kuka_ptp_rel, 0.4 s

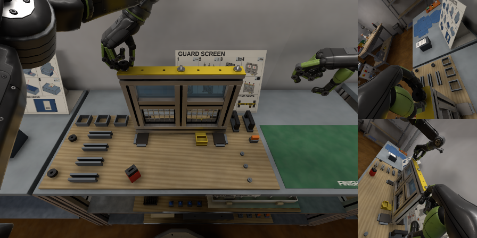R joints 78 76 -61 86 135 -76 -59, 464 -341 343, 12 32 -94, 32 88 35, 25, tips 16 19 106, 17 75 108, 6 44 74, -10 40 66, -22 39 59. L joints 116 2 -126 45 107 -115 136, 571 170 354, 0 0 -100, 31 -95 0, 26, tips 15 -26 125, 24 -66 126, 6 -68 126, -10 -40 66, -21 -39 59. Torso joints 460. Base. Head 0 49. Camera 103 -3 626, 66 0 -75, 0 -100 0

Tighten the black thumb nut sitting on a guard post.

R: GRIP(25.0)
L: PTP_REL {A1 2.32, A2 2.85, A3 1.06, A4 8.15, A5 -2.71, A6 4.08, A7 -3.75}
L: GRIP(10.0)
L: SET_thumb({thumb_x 0.2, thumb_y -1.0, thumb_z 0.0})
L: SET_index({index_x 0.6, index_y 1.0, index_z 0.2})
L: SET_middle({middle_x 0.0, middle_y 1.0, middle_z -0.1})
L: SET_ring({ring_x 0.1, ring_y 0.1, ring_z -4.0})
L: SET_little({little_x 0.8, little_y -1.0, little_z -2.8})
